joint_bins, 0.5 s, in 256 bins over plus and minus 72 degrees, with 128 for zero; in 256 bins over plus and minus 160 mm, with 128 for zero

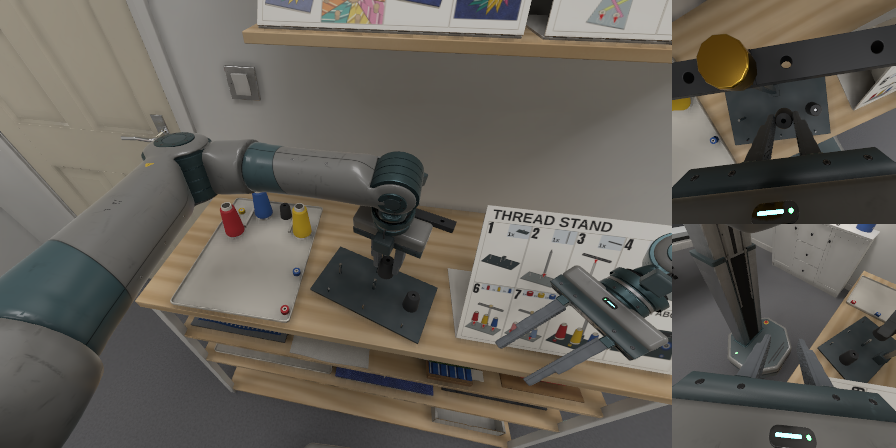R joints 96 80 -114 126 -47 65 -90, 332 -270 146, -35 69 -64, 89 45 0, 49. L joints 83 12 -87 113 72 -91 77, 516 -65 128, 19 -8 -98, -39 -92 0, 32. Torso joints 738. Base. Head 6 45. Camera 136 6 626, 70 7 -71, 10 -99 0

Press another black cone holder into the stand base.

128 128 128 128 128 128 128 97 125 131 126 128 124 130 126 44 128 128 128 128 128 128
